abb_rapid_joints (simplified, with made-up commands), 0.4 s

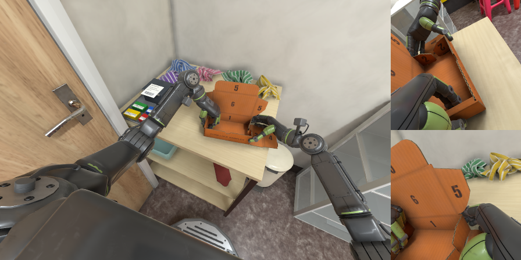R joints 33 29 -36 85 82 -42 25, 553 -52 842, -11 86 -50, 99 13 1, 96, tips 16 -19 119, 21 111 122, 4 106 126, -12 109 120, -27 100 105. L joints 46 15 -22 73 60 -100 -53, 519 123 822, -12 6 -99, -15 99 7, 7, tips 15 -32 124, 23 -54 124, 6 -55 123, -10 -43 52, -22 -42 51. Torso joints 372. Base. Camera 90 24 1335, 59 22 -78, 35 -94 0
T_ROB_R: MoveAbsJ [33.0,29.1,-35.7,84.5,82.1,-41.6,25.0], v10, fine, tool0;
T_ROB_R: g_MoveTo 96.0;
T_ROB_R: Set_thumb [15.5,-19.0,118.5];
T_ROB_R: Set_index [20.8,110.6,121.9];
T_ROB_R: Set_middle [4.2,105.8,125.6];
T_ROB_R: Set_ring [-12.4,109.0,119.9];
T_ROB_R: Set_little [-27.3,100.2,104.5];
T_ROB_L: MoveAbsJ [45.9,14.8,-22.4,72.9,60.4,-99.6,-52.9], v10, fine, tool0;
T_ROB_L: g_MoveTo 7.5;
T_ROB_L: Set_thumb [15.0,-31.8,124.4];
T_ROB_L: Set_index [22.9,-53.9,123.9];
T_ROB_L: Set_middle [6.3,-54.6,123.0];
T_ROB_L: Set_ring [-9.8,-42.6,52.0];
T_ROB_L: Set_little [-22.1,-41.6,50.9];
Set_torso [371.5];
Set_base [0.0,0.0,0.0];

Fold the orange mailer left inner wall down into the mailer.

T_ROB_R: MoveAbsJ [32.9,29.5,-35.7,85.5,81.6,-41.8,26.2], v10, fine, tool0;
T_ROB_R: Set_thumb [15.8,-22.1,116.5];
T_ROB_R: Set_index [20.9,114.4,119.8];
T_ROB_R: Set_middle [4.2,108.9,123.6];
T_ROB_R: Set_ring [-12.4,113.0,117.9];
T_ROB_R: Set_little [-27.7,101.6,104.2];
T_ROB_L: MoveAbsJ [46.8,14.2,-22.1,70.9,61.1,-100.9,-51.8], v20, fine, tool0;
T_ROB_L: g_MoveTo 0.6;
T_ROB_L: Set_thumb [17.0,-48.8,119.4];
T_ROB_L: Set_index [22.9,-51.9,122.9];
T_ROB_L: Set_middle [6.3,-52.6,122.0];
T_ROB_L: Set_ring [-10.3,-42.9,55.9];
T_ROB_L: Set_little [-21.3,-41.0,51.7];
Set_base [0.0,-0.1,0.0];
